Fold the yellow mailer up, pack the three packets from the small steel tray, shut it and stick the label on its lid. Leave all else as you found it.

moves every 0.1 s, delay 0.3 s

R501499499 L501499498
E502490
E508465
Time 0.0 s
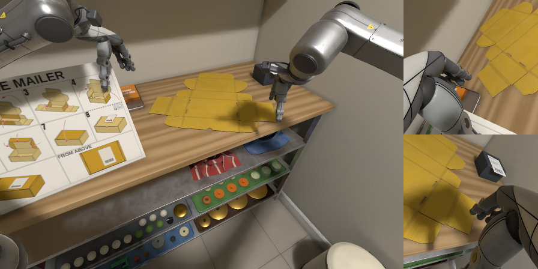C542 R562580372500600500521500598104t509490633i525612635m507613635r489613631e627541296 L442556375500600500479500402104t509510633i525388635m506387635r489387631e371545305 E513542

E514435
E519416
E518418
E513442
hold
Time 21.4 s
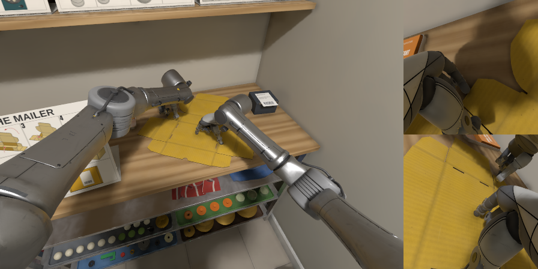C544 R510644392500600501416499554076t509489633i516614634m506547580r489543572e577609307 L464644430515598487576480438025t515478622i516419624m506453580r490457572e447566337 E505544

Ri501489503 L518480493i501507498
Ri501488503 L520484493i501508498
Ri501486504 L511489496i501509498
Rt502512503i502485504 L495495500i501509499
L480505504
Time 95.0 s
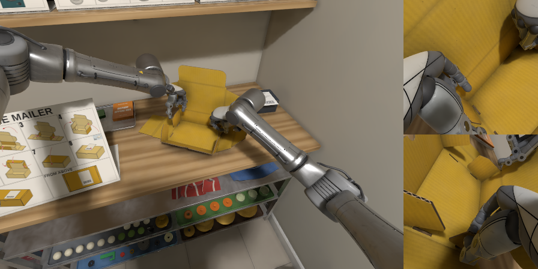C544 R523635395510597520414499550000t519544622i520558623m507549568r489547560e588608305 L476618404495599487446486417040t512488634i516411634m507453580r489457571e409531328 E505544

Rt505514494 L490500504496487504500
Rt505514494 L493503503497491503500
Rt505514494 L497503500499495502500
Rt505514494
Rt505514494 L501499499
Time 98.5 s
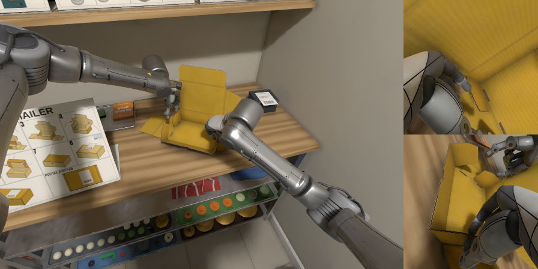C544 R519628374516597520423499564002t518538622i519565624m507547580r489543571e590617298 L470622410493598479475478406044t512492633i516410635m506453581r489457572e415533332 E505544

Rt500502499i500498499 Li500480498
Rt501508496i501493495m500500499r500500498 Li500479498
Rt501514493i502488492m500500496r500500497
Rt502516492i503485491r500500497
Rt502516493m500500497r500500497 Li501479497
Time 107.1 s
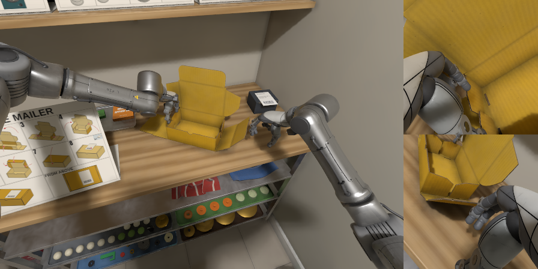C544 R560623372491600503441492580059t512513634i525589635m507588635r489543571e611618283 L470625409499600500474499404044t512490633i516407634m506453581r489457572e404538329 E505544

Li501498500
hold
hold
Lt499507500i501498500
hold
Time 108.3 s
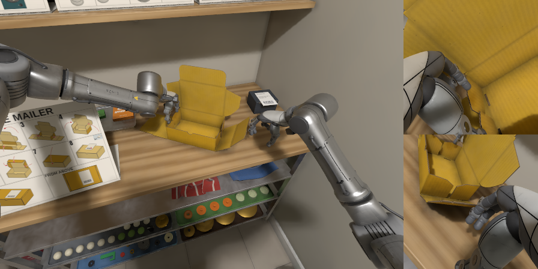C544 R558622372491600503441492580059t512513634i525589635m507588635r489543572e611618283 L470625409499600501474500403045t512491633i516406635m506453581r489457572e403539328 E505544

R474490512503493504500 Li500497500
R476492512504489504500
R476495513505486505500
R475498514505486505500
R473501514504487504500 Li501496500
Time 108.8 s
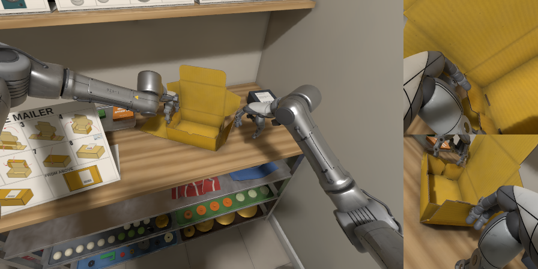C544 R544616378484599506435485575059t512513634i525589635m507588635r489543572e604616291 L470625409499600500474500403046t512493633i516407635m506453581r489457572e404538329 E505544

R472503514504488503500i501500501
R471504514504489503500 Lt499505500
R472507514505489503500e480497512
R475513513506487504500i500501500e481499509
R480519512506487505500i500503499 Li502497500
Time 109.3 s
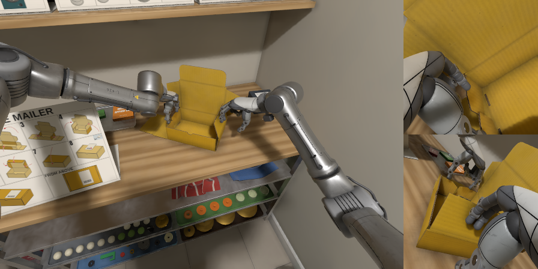C544 R530616385476597508421475555059t512513634i526588636m506588635r489543572e598613298 L470625409499600500474500403046t512493633i516407634m506453581r489457572e404538329 E505544

R485524509505490504500 Lt499505500
R490524507504493503500t501503500i500501500m500497500
R495518504502495501500t500507500i500494500m500498500r500500499
R498512502501497498500t501517498i499489499m500494499r500500497
R500509501500498496500t502530494i498483498m500486497r500500497 Lt499504500
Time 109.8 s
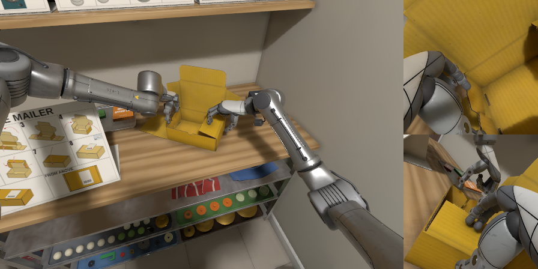C544 R519625391467594511413465535058t512513634i526588635m506587635r489543572e590612302 L470625409499600500474499403046t512493633i517406634m506453581r489457572e404538329 E505544

R500508501499499495500t502528493i499484498m500485497r500500497
R499508501497499493500t501519496i499491499m500493499r500500497
R496508501496499491500t500518496i500492499m500496500r500500497 Li500497501
R496508501496500491500t499515496r500500497
R497509501497500491500t499515496i500493498m500497500r500501498
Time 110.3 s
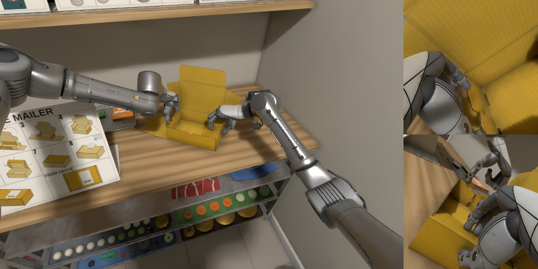C544 R519630391471595511410469531028t515529632i525573634m507574633r489543568e588612303 L470625409499600500474500403046t512492633i517406634m506453581r489457572e404538329 E505544

R497509500497500491500t499515496m500497500r500501498
R497508500497500492500t499519495i499490498m500494499
R498507500497500493500t499519494i499491498m500493498r500501499
R498507500496500491500t499521493i499491498m500494498
R498506500495500488500t499521493i499491498m500495499 Lt499503501
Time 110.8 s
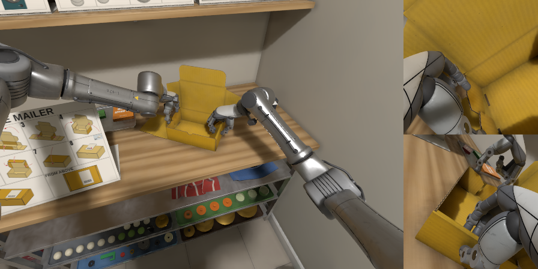C544 R520632391487599505406486532019t516533632i525568633m507570633r489544564e587608307 L470625409499600500474500403046t512492633i516406635m506453581r489457572e404539329 E505544

R498506500495500485500t499522493i499490498m500495499r500501499
R499507500495500485500t499524492i499489497m500493499
R501509499494500486500t499526490i499488496m499492498 Li501497500
R501510499495500487500t499528489m499491498
R502510499496501488500t503529487i498487496m499489496 Li502498500
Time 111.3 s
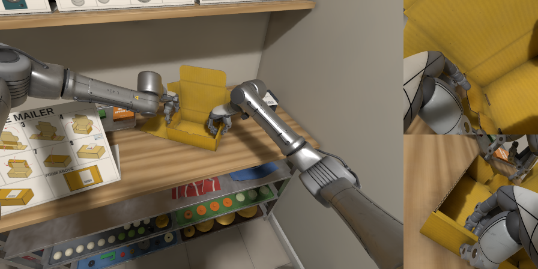C544 R521633391506600499405506532014t516536632i525565634m507566632r489546563e584602312 L470625409499600500474500403046t512492633i516406635m506453581r489457572e404539329 E505544

R503511499496501490500t503531486i498487496m500489496 Lt499505500i502499500
R504511499496500490500t504533486i498486496r500500499
R504511499496500490500t504534485m500488496
R505511498497500494500t504536484i498485495 Li501500500
R508510497500500503500t504538483
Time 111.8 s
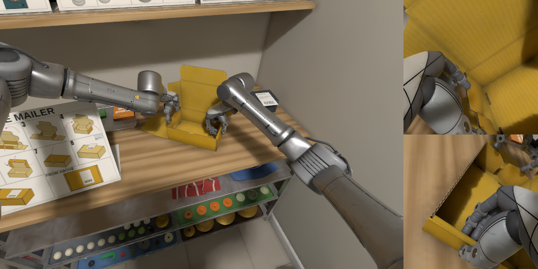C544 R521633391523597493408524532015t516533633i525564633m506566632r489546562e578595318 L471625409499600500474499403046t512491633i517405635m506453581r489457572e405538329 E505544

R509509497503500510500t505539482m499488496r500501499
R510508496505499514500t505538482i497485494 Li500499500
R509507497505499515500t504537482m499487495 Lt499504499i500499500
R507507498505500515500t504535483i497484494
R506506498505500515500t504533484
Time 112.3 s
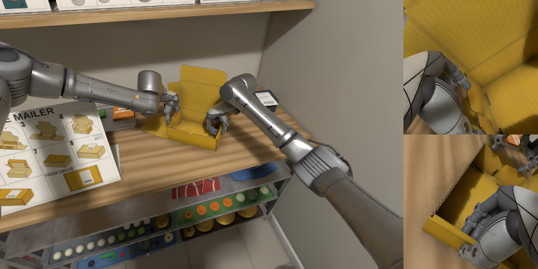C544 R521633391516599495407516532014t516535633i525564634m506566632r489547561e580596316 L471625409499600499474499404046t512492633i517406634m506453581r489457572e405538329 E505544

R505505498505500516500t503532485i498481493m499485493 Li500499501
R504504499504501513500t503530486i498480492 Lt499504501
R502504499502501507500t503529486
Rt502528487i496479491m500483492 Lt499503501i501498501
R500504500499500500500t502528487
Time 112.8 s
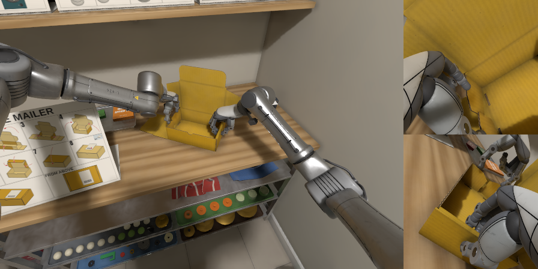C544 R522633390486599505406485531011t517540631i525567635m506567634r489547560e588607307 L470625409499600500474500404046t512493632i516407634m506453581r489457572e404539329 E505544

Rt502528487 L497516497
Rt502528487i498478491
R499504500498501497500t502527487 Lt499504501
R498505500496501490500t502527487 Li502498500
R497506501494500485500t502528487
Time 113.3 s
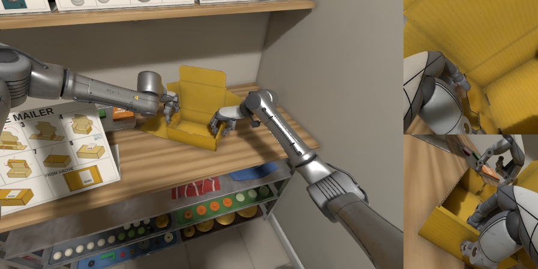C544 R522633390483598506407482531011t517540631i524567635m506567634r489547560e589609306 L470625409499600500474500404045t512492633i516407635m506453581r489457572e404539329 E505544

R497508501494500483500t502528487
R497509501494501482500t502529487i498480492 Li501498500
R498511500493501482500t503531486m499485493
R499512500492500481500t503533485i498483493m499486494
R500513500492500481500t504535483m500487495 Lt499506500
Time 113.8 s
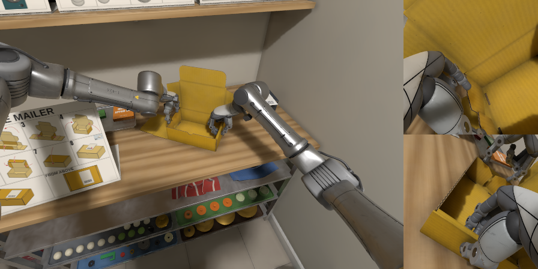C544 R522633391503600500405503532012t517537632i524565634m506566633r489547560e586603311 L470625409499600499474499404045t512491633i517406635m506453581r489457572e405538329 E505544

Rt504536482i498485494m500488496 Li500499500
R506511498500500500500t505538482i498486495
R509509497504500510500t505539482 Lt499507500
R510508497505500515500t505538482
R509507497505500516500t504537483
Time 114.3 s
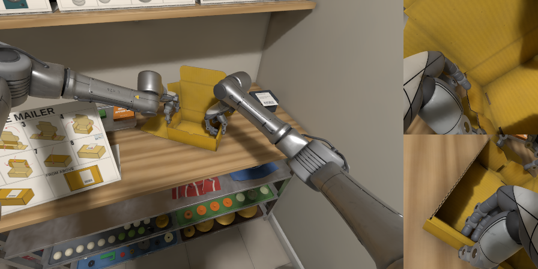C544 R521633391525596492409526531014t516532634i525562633m506563630r489547560e577593319 L471625409499600499474499404045t512491633i517406634m506453581r489457572e405538329 E505544

R508506498505500516500t504535483
R507505498505500517500t504534484i497484494
R505504498505500517500t503532485i497482493m500486494
R504503499504500514500t503530486i497480492m499485493
Rt503529486m499484492 Li500498501
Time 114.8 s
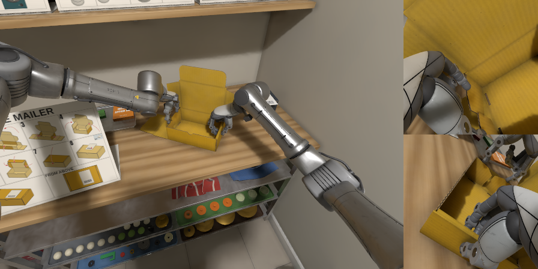C544 R522633391496600502405495532011t517538632i525566635m506566633r489547560e586603311 L470625409499600499474499404045t512491633i516407634m506453581r489457572e405538329 E505544

Rt502528487i497479491
R500502500500501500500t502527487
Rt502527487
Rt502527487 Lt499506500i501497500
Rt502527487
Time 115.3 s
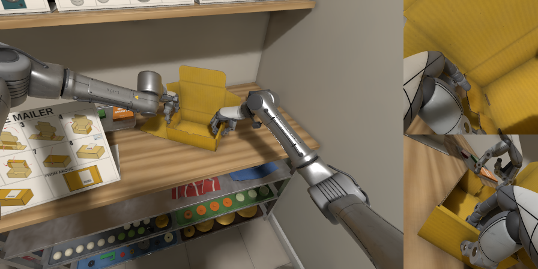C544 R522633390480598507407479531010t517540631i526566635m506567634r489547560e590609305 L470625409499600500474500404045t512492633i516407635m506453581r489457572e404538329 E505544

R498503500497500494500t502527488
R497504501495500487500t502527488 Li502497500
R496506501493500482500t502527488m499484492 Li502497500
R496507501493500481500t502528487
R497509501493500481500t502529486i497482492m500486493 Lt499507500i501497500
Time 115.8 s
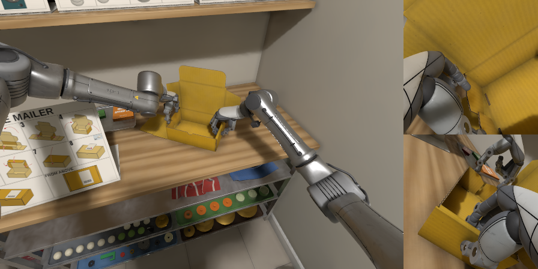C544 R522633390485599505406485532009t517540631i526566635m506566633r489547560e589609305 L470625409499600500474499404045t512492633i516407635m506453581r489457572e404538329 E505544

R498510501493500481500t503531486i497483493m500487494
R499512501493501480500t503532485i497485494m500488495
R500513500493501482500t503534484i497486495
R503511499497500493500t504536483m500490497
R506509498502500507500t504537482 Lt499508500i500498500
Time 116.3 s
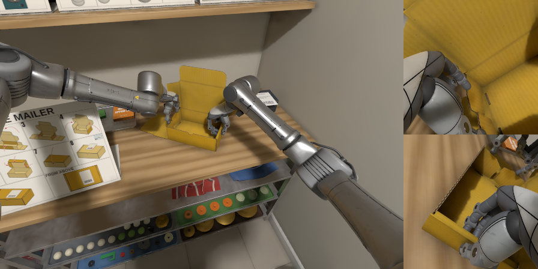C544 R521633391517598495407518531011t516536633i526562633m506563631r489547560e582598315 L470625409499600500474499404045t512491633i517406634m506453581r489457572e405538329 E505544

R509507497505500514500t504537482
R508506498505500517500t504536483
R507505498505500517500t504534484
R506504498505500517500t504533484 Li501497501
R505504498506500517500t503531485i497484494m499488495
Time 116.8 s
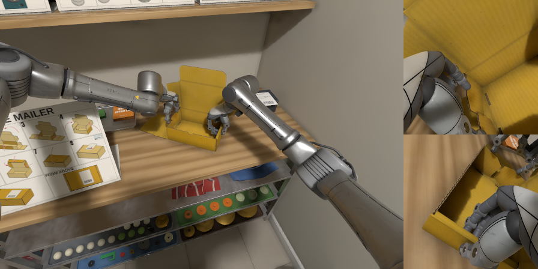C544 R521633391512599497406513532009t516537632i525562633m506563631r489547560e581597315 L470625409499600500474499404046t512492633i516406634m506453581r489457572e405538329 E505544

R504503499506500517500t503529486i497483493
R502502499503500512500t502528487m499487494
Rt502527487m499487493 Lt499505500
Rt502529487i497480492m499484492
R498501501500501500500t502528487 Lt499504500
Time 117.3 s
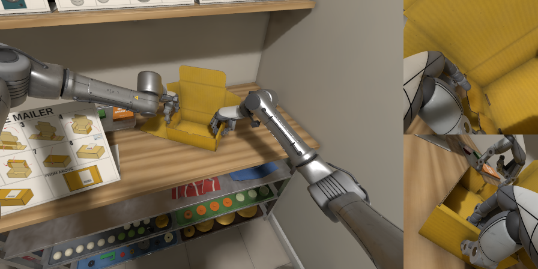C544 R522633390482598507407480531006t517542631i525564634m506564633r489547560e589608306 L470625409499600500474500403046t512493633i516407635m506453581r489457572e404538329 E505544

Rt502528487
Rt502529486 Lt499503501i501496500
R499502500500500499500t502528487i495483492m501486493 Li501496500
R498504500498500494500t501523490i495485493m501488494 Lt499502501
R496507500496500489500t500520492i496486494m501489495 Lt499503500
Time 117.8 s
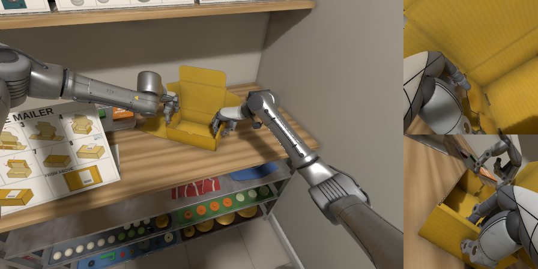C544 R522633390480598507408479531003t517542631i527561634m504562633r489547560e590610304 L470625409499600500474500403046t512492632i516407635m506453581r489457572e404539329 E505544

R496511500495501487500t500518493i497487494m501490495
R496515500495501488500t500516494i498488495m501491496
R497519500496500492500t500516495i497489496m500492497 L497516498500500499500
R499520499498500496500t501518493i498492497m499495498
R500519499t502519493i499494498m499497499 Lt499505500
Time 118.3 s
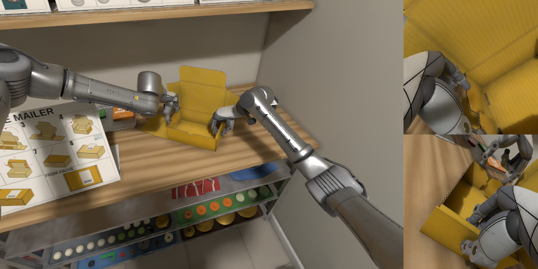C544 R522634391494600503406493532004t517541632i525560634m506561632r489547560e588606308 L470625409499600500474500404045t512491633i516406635m506453581r489457572e404539329 E505544

R501520499t502519493i499494498m500497499 Li501498500
R501520499t501519493 L498513499
Rt501518493 L498510500
Rt501518493 L498507500i501500500
Rt501519493 L499505500
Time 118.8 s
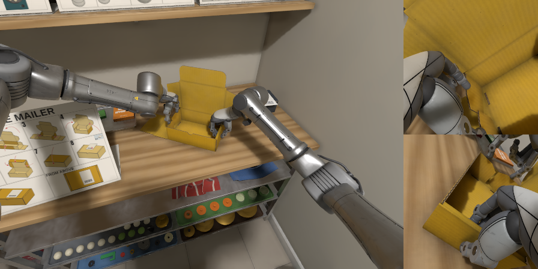C544 R522637391500600502405499532004t517539633i525559634m506560632r489547559e586605311 L470625409500600500474500404045t512490632i516404634m506453581r489457572e404539330 E505544

Rt502519493 L499503499i501500500
Rt502519493 L499501499i500501500
Rt502519493 L499499500
Rt502519493 L500498500
Rt502519493 L500497501i499501500
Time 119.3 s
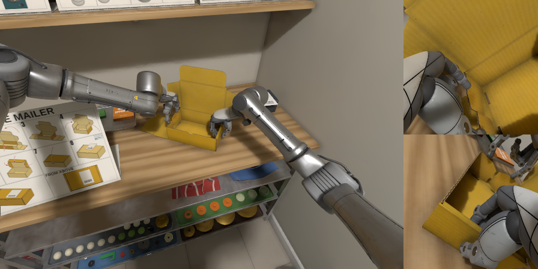C544 R522637391500600503405499532004t517538633i524558633m506559632r489547558e586605310 L470625408500600500474500404046t512491633i517404634m506453581r489457572e404539329 E505544

Rt502519493 L501497501t500498500
Rt502519493 L501498501t500497500
Rt502519493
Rt502519493
Rt502519493 Lt500499500
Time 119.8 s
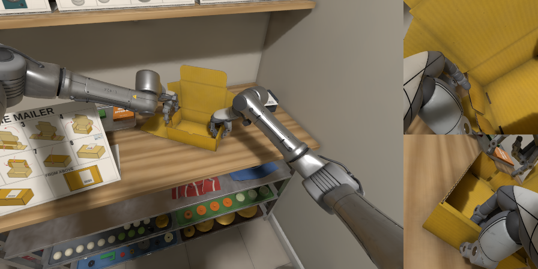C544 R522637391500600503405499532004t517538633i524558633m506559632r489547558e587605309 L470624408500600500474500403048t511494633i516406634m506453581r489457572e403538328 E505544

Rt502519493
Rt502519493
Rt502519493
Rt502519493 L500502501
Rt502519493
Rt501519493
Rt502519493
Rt502519493
R501513498t503528488i499490496m499494497 L500493499
R501502498t504535483i498486494m499490495 L500477498
R504497498497500501500t504536483 L501470495500499500500e497479495
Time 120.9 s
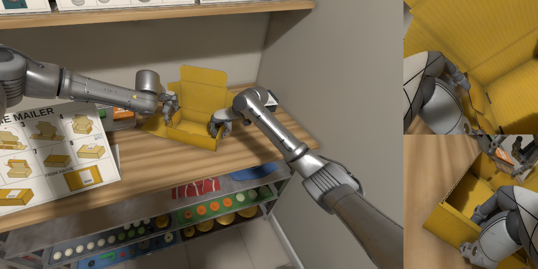C544 R522637391500600503405499532004t517538633i524558633m506559632r489547558e587605309 L470624408500600500474500404046t512492633i516406634m506453581r489457572e403538328 E505544

R508496499498498502500t504536482i497484493m500488494 L503479491500497500500e500483497
R514497499499495502500t504536482i496482492m500487494 L506490485500494500500e502494500
R520498500499492501500t504535482m499486493 L511495481500491500500
R525499501499490500500t504535482 L516497477500489501500
R528499502500488500500t504535482i499480491 L521498474500488501500
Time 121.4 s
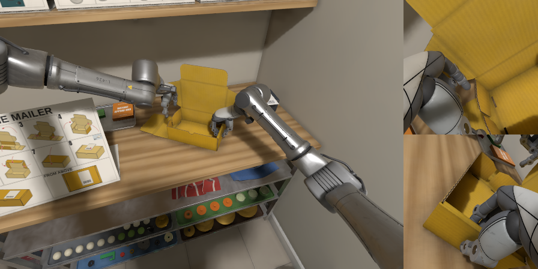C544 R524635389500600501404500529003t517540633i526559634m507560632r489547560e588604308 L471614404500600500477500403046t512492633i516406634m506453581r489457572e402531324 E505544

R530499502500486500500t504535482 L524498472500487500500
R532499503500485500500t504535482i500479490 L527497470500485500500
R532499503500485500500t503535482 L529496468499484500500e527497512
R532499503499485500500t503535482m502488493 L531497467499484501500e532496513
R530499503499485500500t504537481i492486493 L532497468499485501500e536497513
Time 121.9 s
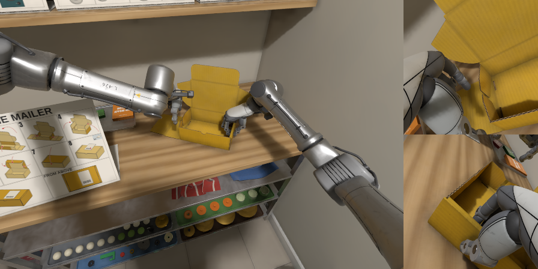C544 R537635391499600500400499508003t517540633i522561635m504558632r489547560e592598310 L480613392500600501498501400046t512492633i516406634m506453581r489457572e404530326 E505544

R527500503500485500500t504537480m500486492 L532498470499486501500e536498512
R524500502500487500500t504537481i492486493 L530497472500487500500
R521499502500488499500t504536481i494483492 L527497474500488500500
R517499501500490499500t504535482i494481491 L523497477499490501500
R512499500500492499500t504535482 L517496482499492501500
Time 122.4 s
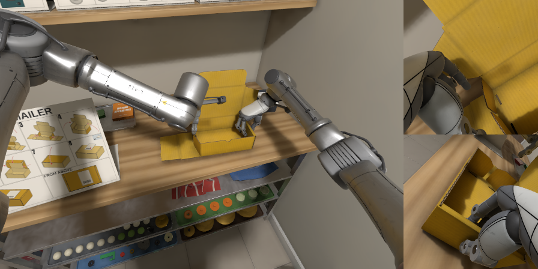C544 R553635393499600501402499481003t517540633i527559634m504559633r489547560e593588315 L496611377500600500526500403046t512492633i516406634m506453581r489457572e418529331 E505544

R507499498499495499500t504535482 L511497487500495500500
R502498498t503534482i503479490 L505499493
Rt503534483i504478490m503489494
Rt502534483i504477490
R500499497501500500500t502533483
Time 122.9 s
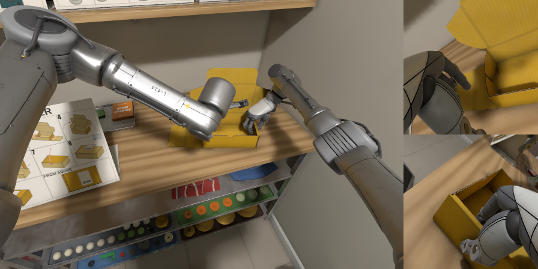C544 R560636394499600499406499467002t517541633i517562634m502557632r489547560e588580320 L505610368500600500540500408046t512492633i516406634m506453581r489457572e431528335 E505544

R500499497t501533483
Rt501534483i501478490
Rt501534483
Rt501534483
R499498496t500534483 L498498498
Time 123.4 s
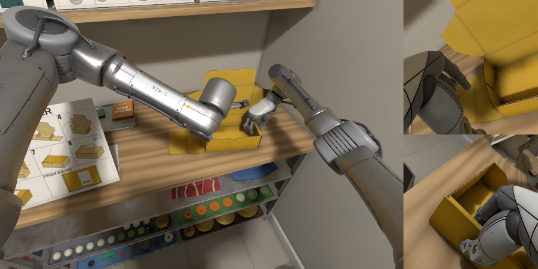C544 R560636394499600500406499467002t517541633i520561635m504558632r489547560e588580320 L505610368500600500539500408046t512492633i516406634m506453581r489457572e432529335 E505544

R499498495t500534483 L498498497
R499498495t500534483
Rt499533483
Rt499533483i501478489
Rt499533483
Rt499533483i499478490 L495501502500502500500t501497497i500503497
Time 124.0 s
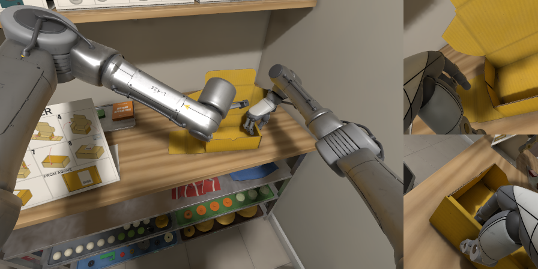C544 R560635394499600500406499467002t517541633i520561635m504558632r489547560e589581319 L505610367500600500539500408046t512492633i516406634m506453581r489457572e431528335 E505544

Rt499535482i496484493m501486492 L485505510502509500500t501494494i500507494e481502497
Rt499536482i495486494 L476508518504515500500t502492491i500509491
Rt499536482 L471510520505518500500t502491492i500509492
Rt499535482i496483492 L471511520505519500500t501493498i500501500
Rt499535482 L472512520505519499500t500490500i501509499m500500498r500500498
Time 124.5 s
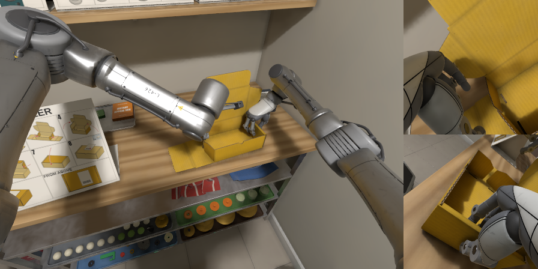C544 R560635394499600500406499467003t517539633i526558634m505559633r489547560e589581319 L501611370500600502532502405038t513487628i516412630m506453581r489457572e428528334 E505544

Rt499535482i495484492 L474513519505518499500t499503501i500501498m500500499r500500499
Rt499535482 L476517517505518499500t500502498i500501497e470515489
Rt499535482 L480523515505518499500t500502498i500499499m500500501r500500501
Rt499535482i497482491 L483528512505519499500t500498498
Rt499534483i497481491 L486531509505519499500t500497500i501505499
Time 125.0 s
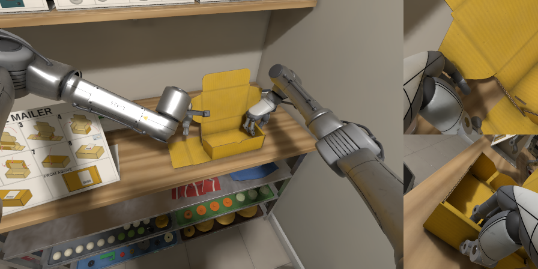C544 R560635394499600500406499467003t517539633i525559634m505559633r489547560e590581319 L488618381502600510499510400026t515479624i517421624m507453579r489457570e409534329 E505544

Rt498534483 L486533508505518500500t501486497i502515495m500500497r500500498
Rt498534483 L489532506504515500500t500499500i500499500m500499500r501500500e489529494
Rt498534483i502480491e494496503 L494530503503509499500t500502500m500500501r500500501e496526497
Rt498534483i503479490m501488493 L498525500r500500501e501523500
Rt497534483 L500519499e503519501
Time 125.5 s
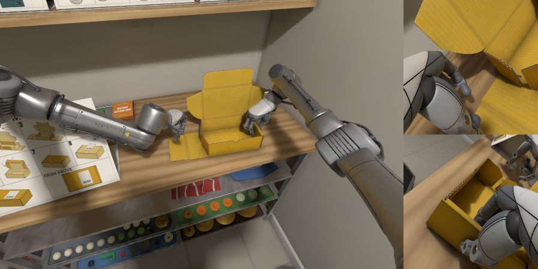C544 R560635394499600500406500467003t517540633i518560634m505558632r489547560e590581319 L480633387506598517467518407014t516472621i518430621m507453578r489457570e397546323 E505544

Rt497535482i496484492 L501512497e503514501
Rt498535482 L501505494500498500500e501507500
Rt498535482i498483492 L501502489500496500500
Rt497535483 L503502484500495500500
Rt497535482 L503501480500494500500t499503502
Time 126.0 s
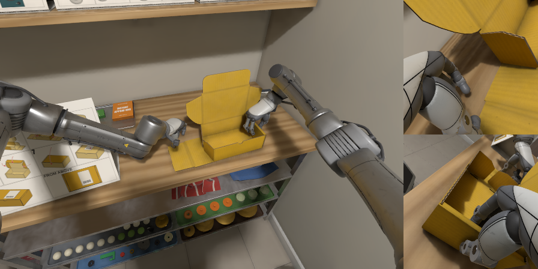C544 R560635394500600500406500467003t517539633i523559634m506559632r489547560e590581319 L479643388507598518463520409022t515476621i517421623m507453580r489457571e396555323 E505544

Rt497535482i495486493 L504501478500493500500t499504502
Rt498536482i494487494 L504501478500492500500t499505502
Rt498536482 L504502478500492500500
Rt498536482i497486493 L504502480500493500500t499506502e507508503
Rt498536482i498485493 L505502482500494500500e508506504
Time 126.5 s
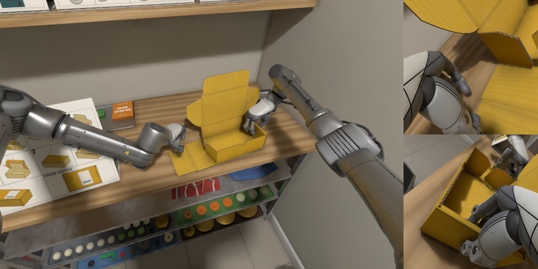C544 R560635394500600500406500466003t517538633i526557634m506559633r489548561e590581319 L480643380505598518472519406021t516475622i517421623m507453580r489457571e395557322 E505544

Rt498536482m499486492 L505503483500495500500t499507502e508506504
Rt498536482i497486494 L504503483500495501500
Rt498537482i496487494 L503498485500495501500t499508502
Rt498537482 L502485491
Rt498537482 L501478496
